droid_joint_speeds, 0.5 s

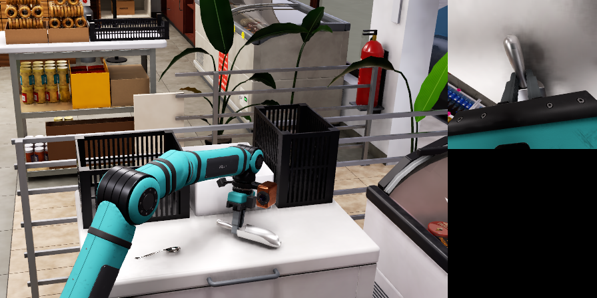R joints 3 33 72 -3 92 84, 902 -60 801, -28 -3 -96, 96 5 -28, 16. Camera -586 -835 1756, 81 45 -38, 50 -87 3

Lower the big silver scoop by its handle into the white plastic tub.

[-0.05, -0.01, -0.20, -0.08, 0.20, -0.24, 1.00]
